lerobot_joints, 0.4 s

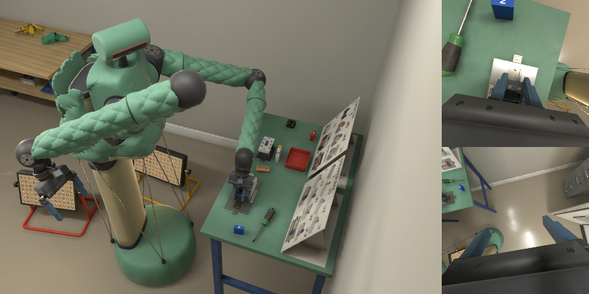R joints 131 16 59 138 -112 -92 31, 104 -660 520, 41 -15 -90, -22 -97 6, 110. L joints 73 19 -98 109 -106 64 -10, 580 -180 62, -7 -31 -95, -98 20 0, 32. Torso joints 797. Base. Camera 748 -1362 1534, -15 71 -69, 98 18 -3
{"right_j1.pos": 130.9, "right_j2.pos": 15.9, "right_j3.pos": 59.4, "right_j4.pos": 138.2, "right_j5.pos": -111.7, "right_j6.pos": -91.8, "right_j7.pos": 31.1, "right_grip.pos": 100, "left_j1.pos": 73.5, "left_j2.pos": 18.9, "left_j3.pos": -98.3, "left_j4.pos": 108.8, "left_j5.pos": -106.3, "left_j6.pos": 63.8, "left_j7.pos": -10.3, "left_grip.pos": 30, "t1.pos": 797.3, "forward.pos": 0.0, "left.pos": 0.0, "turn_left.pos": 0.0}

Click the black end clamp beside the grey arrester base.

{"right_j1.pos": 130.9, "right_j2.pos": 16.1, "right_j3.pos": 59.5, "right_j4.pos": 138.1, "right_j5.pos": -111.6, "right_j6.pos": -91.8, "right_j7.pos": 31.2, "right_grip.pos": 100, "left_j1.pos": 73.2, "left_j2.pos": 19.0, "left_j3.pos": -98.5, "left_j4.pos": 108.6, "left_j5.pos": -106.6, "left_j6.pos": 63.6, "left_j7.pos": -10.3, "left_grip.pos": 0, "t1.pos": 797.3, "forward.pos": 0.0, "left.pos": 0.0, "turn_left.pos": 0.0}
